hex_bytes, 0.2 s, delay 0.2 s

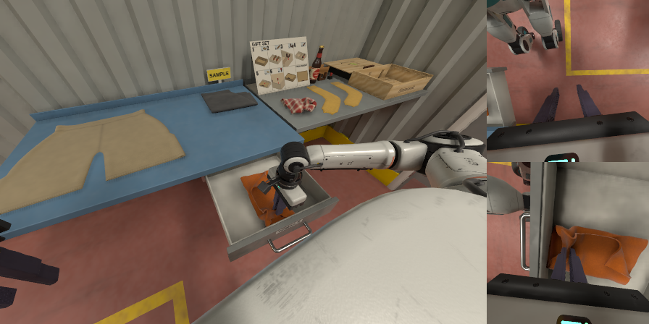R 123 536 286, 0 100 0, -40 0 92, 9. L -354 334 41, 0 100 0, -86 0 -52, 45. Base. Head -32 46. Camera 1281, 0 72 70, 100 0 0

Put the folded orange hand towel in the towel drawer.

804808800800800800F44800800800800800800A51800800800800800
